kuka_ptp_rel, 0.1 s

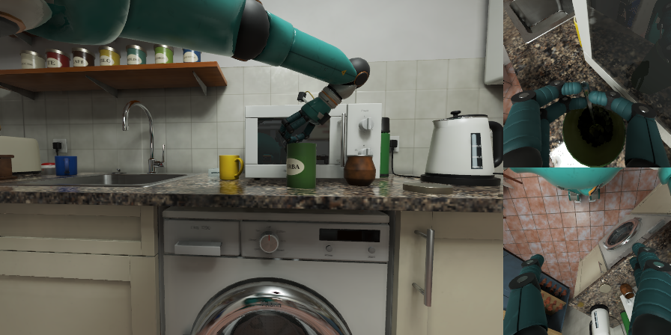R joints 169 41 -78 72 143 -115 -7, 304 16 390, 0 0 -100, 0 100 0, 126, tips 0 -75 146, 12 74 147, -12 74 147. L joints 133 52 -116 52 -95 109 16, 613 432 137, -18 72 -66, 98 11 -16, 4, tips 0 11 129, 12 -14 130, -12 -7 130. Torso joints 397. Camera 157 69 82, 65 76 -5, 76 -65 0

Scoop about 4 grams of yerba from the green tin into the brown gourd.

L: PTP_REL {A1 0.39, A2 2.31, A3 1.45, A4 0.35, A5 1.50, A6 -1.02, A7 -0.92}
L: GRIP(0.6)
